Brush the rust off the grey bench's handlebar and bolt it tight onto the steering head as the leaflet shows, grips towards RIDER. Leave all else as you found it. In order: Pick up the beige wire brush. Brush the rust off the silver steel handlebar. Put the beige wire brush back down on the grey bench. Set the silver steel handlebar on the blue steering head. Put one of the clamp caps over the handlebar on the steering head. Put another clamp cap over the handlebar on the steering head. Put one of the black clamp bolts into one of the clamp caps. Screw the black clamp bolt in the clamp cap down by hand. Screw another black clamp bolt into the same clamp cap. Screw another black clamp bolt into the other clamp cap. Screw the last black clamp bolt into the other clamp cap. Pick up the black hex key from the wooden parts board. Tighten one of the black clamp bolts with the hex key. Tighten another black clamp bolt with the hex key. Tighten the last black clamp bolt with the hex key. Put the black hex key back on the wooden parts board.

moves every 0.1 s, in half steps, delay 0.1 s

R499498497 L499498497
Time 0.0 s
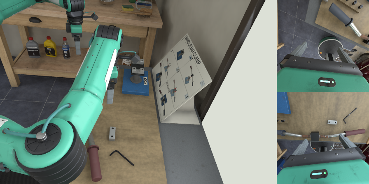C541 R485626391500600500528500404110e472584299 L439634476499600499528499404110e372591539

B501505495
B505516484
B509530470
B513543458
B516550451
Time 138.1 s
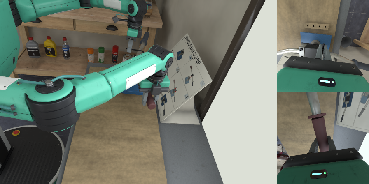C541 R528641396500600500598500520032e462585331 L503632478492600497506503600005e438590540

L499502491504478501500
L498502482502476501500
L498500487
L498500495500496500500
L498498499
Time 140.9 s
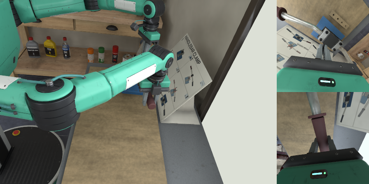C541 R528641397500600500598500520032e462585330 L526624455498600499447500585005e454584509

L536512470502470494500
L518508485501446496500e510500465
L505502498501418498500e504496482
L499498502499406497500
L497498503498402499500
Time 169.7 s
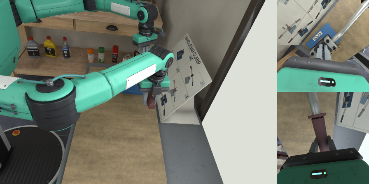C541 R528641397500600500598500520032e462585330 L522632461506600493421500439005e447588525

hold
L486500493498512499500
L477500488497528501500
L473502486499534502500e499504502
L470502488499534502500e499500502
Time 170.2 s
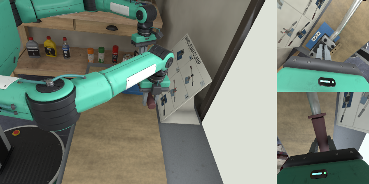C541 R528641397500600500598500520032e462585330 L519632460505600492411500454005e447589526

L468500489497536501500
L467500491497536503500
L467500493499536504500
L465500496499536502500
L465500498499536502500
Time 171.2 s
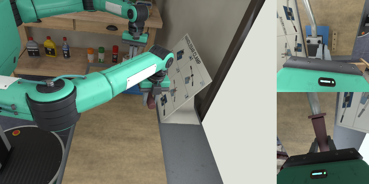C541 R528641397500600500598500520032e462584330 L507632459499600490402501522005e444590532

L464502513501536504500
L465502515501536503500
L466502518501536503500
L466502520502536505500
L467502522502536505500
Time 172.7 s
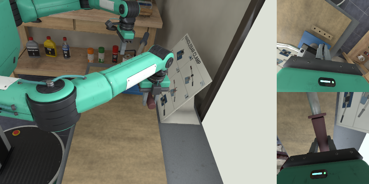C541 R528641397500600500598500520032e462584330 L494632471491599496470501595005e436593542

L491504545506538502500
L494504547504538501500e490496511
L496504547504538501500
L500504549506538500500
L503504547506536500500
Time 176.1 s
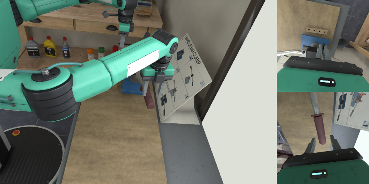C541 R528624397500600500596500527052e461577332 L494623476499600500492500600005e433584545

R501500498500404500500 L501498498498408499500
R501500498502400501500 L501500498498406499500e501492496
R496498499502398501500 L497498497500404500500
R494498498500398500500 L494496498500404500500
R496498499500400500500 L496496499500406500500e501494498
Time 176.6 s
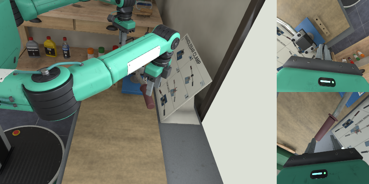C541 R528623397500600500537500593052e461579332 L494622476500600500418500558005e432583545

R498500499500400500500 L498498499500404500500
R498500499500398500500 L498498499501404498500
R499498497500398500500 L498500499501406498500e501492496
R499496497500398500500 L498498499498404499500
R496498499502398501500 L499496497498404499500
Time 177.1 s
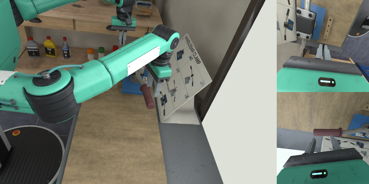C541 R529623397500600500445500584052e462581332 L494622476500600501404500472005e432580545

R496500499502400501500 L498498499498406499500e501490496
R498500499500400500500 L497498497498410499500
R498498499500400500500 L498496482492436504500
R498498499500400500500 L499496466484466509500
R499498497500398500500 L501496454477478511500
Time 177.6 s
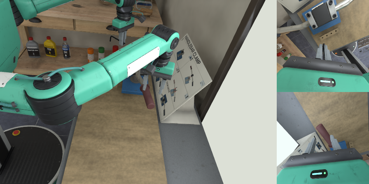C541 R528623397500600500400500504052e462582332 L494622474498600496448496415005e433579544

R497498497500400500500 L501494449474478508500
R496498499499398502500 L499490447472476507500
R493496502500404500497 L501490449472476507500
R483496511506434496500 L503490448472476507500
R471492522512466491494e494502475 L503490448471478505500
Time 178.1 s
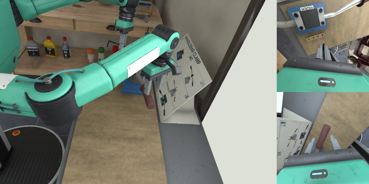C541 R528623398501600501436501424049e462583330 L495621460494595471469470410005e435584543

R460488530517478487500e492504463 L502488446470478502500
R452482534522478486495e492510461 L503488448470476500500
R451480536523478489500e490510463 L504488451472476501500
R453480537523478489494e490512467 L505488449470476500500
R453478539523478489500e493516472 L507490449471478498500
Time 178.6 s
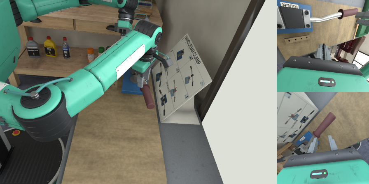C541 R517619407511598519456522413031e459585319 L496618446501584446490446416005e434590544

R451478538524478491495 L506488451472478496500
R451476536523476493500 L504492459476482496500
R451476536523476493500 L502494469482486496500
R449476537525478494500 L501496484491492497500
R449476537525478496500
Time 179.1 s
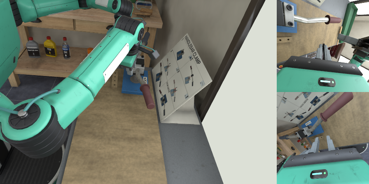C541 R504613417512590543478544413027e457590313 L498616435513570430502429429005e433594545

R449476537525476496500 L498496499498500499500
R447476537527476497497
R447478537526478498500
R450480535523478500500
R455486531521480501500
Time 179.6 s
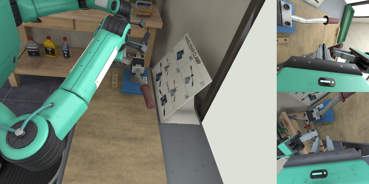C541 R490607428503577564497564423024e456597311 L498616435514570429502429430005e433595546

R464492524516486501500
R479496512508492501500
hold
hold
hold
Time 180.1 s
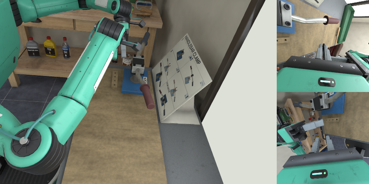C541 R485606432497571571504571430024e456601311 L498616435514570429502429430005e433595546

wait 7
R498514518499502497500
R498528535497502497500
R496530535497502497500
R498522525
R496512511 L496498499
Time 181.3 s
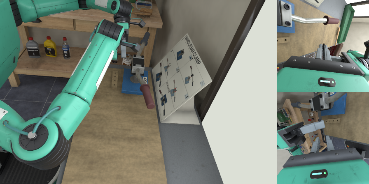C541 R485611438499572570504570428024e458602316 L498616436514570429502429430005e433595546

hold
hold
R499498497500500500476
hold
hold
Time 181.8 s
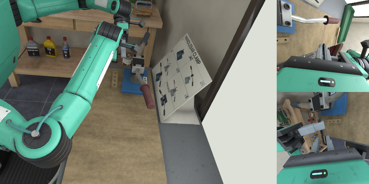C541 R485613439499572570504570428007e459602316 L498616435514570429502429430005e433595546

R498498499
hold
hold
L498498499500500500523
hold
hold
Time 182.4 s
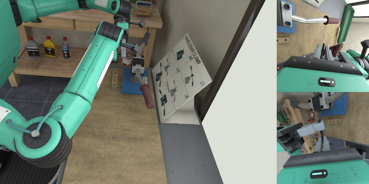C541 R485613439499572570504570428006e459602316 L498616436514570429502429430028e433595546

hold
L495490507
L493476521
L489464532
L488462534
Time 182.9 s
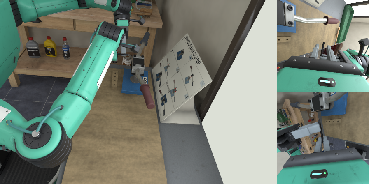C541 R485613439499572570504570428006e459602316 L497612440514570429502429430028e431594548

R502502482496504499500 L485472537506500500500
R513510451489510500500 L480490540516500503500
R520522424483516500500 L472502545526500505500
R523534409478520501500e476484447 L465508551532502507500
R523542404476522502500e474488447 L461508556532502505500
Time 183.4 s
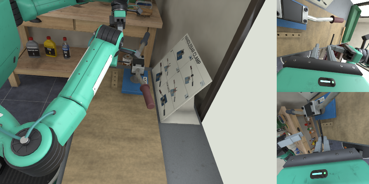C541 R489618425506579561495561421006e455600307 L491609452511581442503441419028e426588552

R523550402475522504500e476494454 L461510563534502506500
R524554407475522504500e477500458 L461510563533502507500
R524554407475522504500e479500463 L462508561533502507500
R522556406477524507500e478502465 L461508563534502506500
R521556408477524507500e480502467 L462508561534502506500
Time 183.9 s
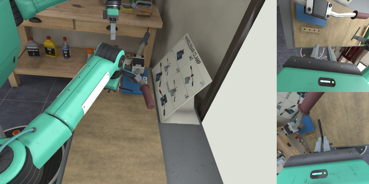C541 R496633399512591540475542413006e447599295 L481612469506595469504469405028e420582556

R521556410477522507500e481504474 L462508561533502507500e485478505
R518558411478522509500e484504478 L462506561533502507500
R518560413478522509500 L466502554530502506500
R518560413480522510500 L472502543524500504500
R518564413479522512500 L481500529518500504500
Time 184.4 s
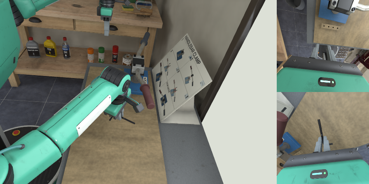C541 R501649375510598518454521414006e442601288 L473614485501600496503496400028e416578558

R517564415478522514500 L491498514
R514562422481522512500 L497498501
R511560432483520511500
R508550454487514508500
R503534480
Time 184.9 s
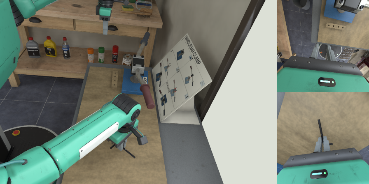C541 R505666356500600501437501422006e441605287 L472614486500600500503500400028e416578558

R499524497
R497522501
R497518501500500500512
hold
hold
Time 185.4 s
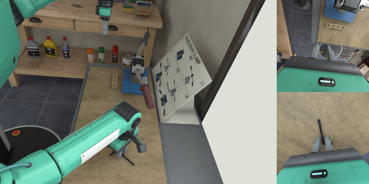C541 R505671355500600500437500423018e441608288 L472614486500600500503500400028e416578558

hold
hold
hold
R499472502
R496444499
R482432490
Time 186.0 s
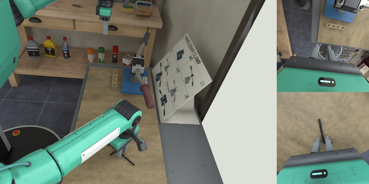C541 R505666355500600500437500423018e441605287 L472614486499600500503500400028e416578558

R466434482e481466476 L496498501501500498500
R459432473e473466469 L496498499
R457434472
R455438472
R457444472
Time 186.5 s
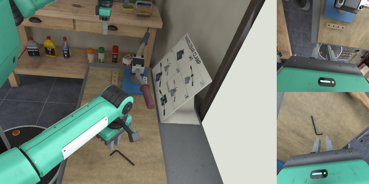C541 R495648349501600500437500423018e432598279 L472614486500600500503500400028e415578558

R462458476
R467472480
R481484489
hold
hold
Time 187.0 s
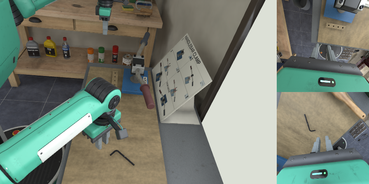C541 R488642345500600500437500423018e427596274 L472614486500600500503500400028e416578558

hold
hold
hold
hold
hold
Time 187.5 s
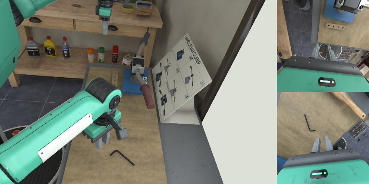C541 R488642345500600500437500423018e427596274 L472614486500600500503500400028e416578558

hold
hold
hold
hold
hold
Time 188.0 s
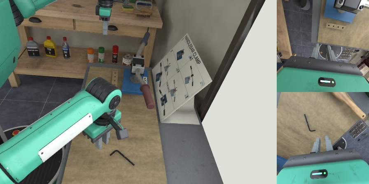C541 R488642345500600500437500423018e427596274 L472614486500600500503500400028e416578558

done
